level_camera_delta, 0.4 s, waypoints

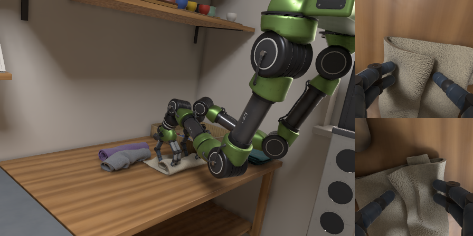R 136 496 1391, 15 98 -14, 69 -21 -69, 57, tips 0 -38 146, 12 36 147, -12 36 146. L 24 496 1268, 15 98 -14, -76 21 62, 57, tips 0 38 146, 12 -36 147, -12 -36 147. Base. Camera 533, 3 23 97, 99 -13 0

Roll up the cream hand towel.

R502500498504500504505t500497500i500503500m500503500 L502500498503501504505t500503500i500497500m500497500 B500500500
